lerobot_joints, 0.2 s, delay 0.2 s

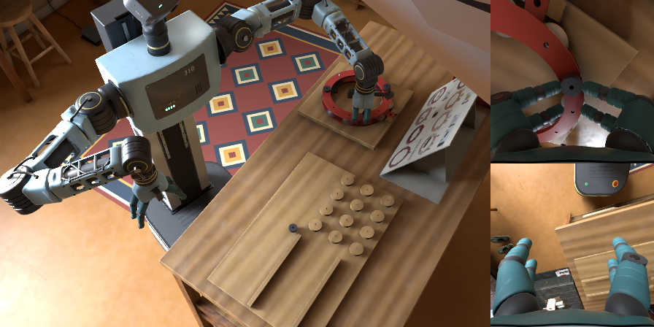R joints 89 72 -69 133 103 -104 -28, 355 -240 214, 0 0 -100, 0 100 0, 112, tips 19 -66 131, 19 66 131, -19 66 131, -19 -66 131. L joints 18 91 -31 101 88 -77 143, 405 487 52, -1 1 -100, 67 -74 -1, 23, tips 19 19 109, 19 -20 110, -19 -19 109, -19 19 109. Torso joints 639. Base. Camera 1030 -386 1248, -49 32 -81, 62 78 -7
{"right_j1.pos": 88.6, "right_j2.pos": 71.9, "right_j3.pos": -69.0, "right_j4.pos": 132.9, "right_j5.pos": 102.7, "right_j6.pos": -104.3, "right_j7.pos": -27.5, "right_grip.pos": 100, "right_thumb_x.pos": 18.6, "right_thumb_y.pos": -65.9, "right_thumb_z.pos": 131.1, "right_index_x.pos": 18.6, "right_index_y.pos": 65.7, "right_index_z.pos": 131.2, "right_middle_x.pos": -18.6, "right_middle_y.pos": 65.7, "right_middle_z.pos": 131.2, "right_ring_x.pos": -18.6, "right_ring_y.pos": -65.7, "right_ring_z.pos": 131.2, "left_j1.pos": 18.1, "left_j2.pos": 90.7, "left_j3.pos": -30.8, "left_j4.pos": 100.6, "left_j5.pos": 87.6, "left_j6.pos": -77.0, "left_j7.pos": 142.6, "left_grip.pos": 21, "left_thumb_x.pos": 18.6, "left_thumb_y.pos": 19.0, "left_thumb_z.pos": 109.2, "left_index_x.pos": 18.6, "left_index_y.pos": -20.3, "left_index_z.pos": 109.6, "left_middle_x.pos": -18.6, "left_middle_y.pos": -19.3, "left_middle_z.pos": 109.0, "left_ring_x.pos": -18.6, "left_ring_y.pos": 19.1, "left_ring_z.pos": 108.9, "t1.pos": 638.7, "forward.pos": 0.0, "left.pos": 0.0, "turn_left.pos": 0.0}

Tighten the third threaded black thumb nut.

{"right_j1.pos": 88.6, "right_j2.pos": 71.8, "right_j3.pos": -69.0, "right_j4.pos": 132.9, "right_j5.pos": 102.7, "right_j6.pos": -104.3, "right_j7.pos": -27.5, "right_grip.pos": 100, "right_thumb_x.pos": 18.6, "right_thumb_y.pos": -65.8, "right_thumb_z.pos": 131.2, "right_index_x.pos": 18.6, "right_index_y.pos": 65.7, "right_index_z.pos": 131.2, "right_middle_x.pos": -18.6, "right_middle_y.pos": 65.7, "right_middle_z.pos": 131.2, "right_ring_x.pos": -18.6, "right_ring_y.pos": -65.7, "right_ring_z.pos": 131.2, "left_j1.pos": 18.0, "left_j2.pos": 90.8, "left_j3.pos": -30.9, "left_j4.pos": 100.6, "left_j5.pos": 87.7, "left_j6.pos": -77.0, "left_j7.pos": 142.6, "left_grip.pos": 21, "left_thumb_x.pos": 18.6, "left_thumb_y.pos": 19.0, "left_thumb_z.pos": 108.6, "left_index_x.pos": 18.6, "left_index_y.pos": -21.0, "left_index_z.pos": 108.4, "left_middle_x.pos": -18.6, "left_middle_y.pos": -11.2, "left_middle_z.pos": 109.0, "left_ring_x.pos": -18.6, "left_ring_y.pos": 11.0, "left_ring_z.pos": 108.9, "t1.pos": 638.7, "forward.pos": -0.1, "left.pos": -0.1, "turn_left.pos": 0.0}
